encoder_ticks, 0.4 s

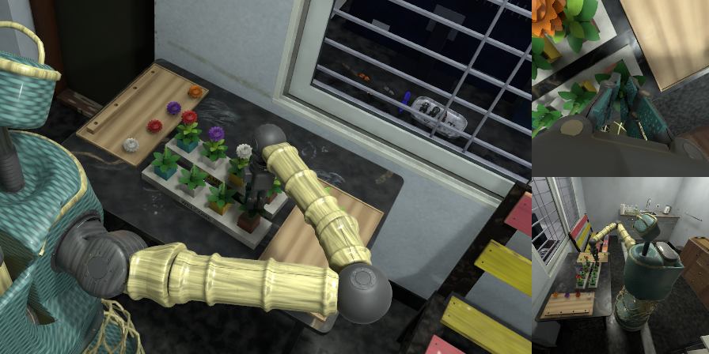R joints 134 70 47 131 103 84 -77, 516 -341 146, -8 -2 -100, -75 -66 8, 13. Torso joints 532. Base. Camera -382 -664 1428, 60 20 -77, 48 -86 15
3570,2847,2581,3541,3216,3006,1175,13,532,0,0,2048

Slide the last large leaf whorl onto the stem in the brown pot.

3537,2845,2558,3547,3172,2966,1183,7,532,0,0,2048
